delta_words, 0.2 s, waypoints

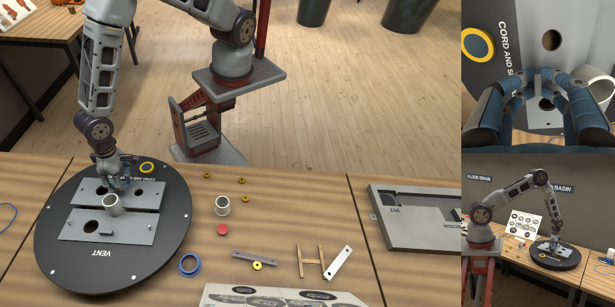R -343 726 494, 0 100 -4, -4 -4 -100, 5, tips 18 -11 145, 18 10 146, -18 10 146, -18 -11 145. Base. Camera 836, 2 75 66, 100 -3 0

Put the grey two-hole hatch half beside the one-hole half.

R down 19 tipaway 0 close 5t500531480i500458468m500457466r500542470 B500500500
